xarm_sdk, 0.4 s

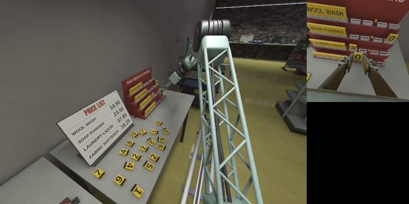R 1001 -321 165, 46 41 -79, 64 -76 -2, 37. Base. Head -23 32. Camera 62 175 689, 78 -33 -53, -39 -92 0
arm.set_servo_cartesian([1001.1, -321.3, 165.1, -178.4, -38.2, 39.1])
arm.set_gripper_position(181)
base.move(0.0, 0.0, 0.0)
head.move(-23.1, 31.9)

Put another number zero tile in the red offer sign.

arm.set_servo_cartesian([1100.4, -376.3, 167.7, -179.8, -51.1, 39.0])
arm.set_gripper_position(172)
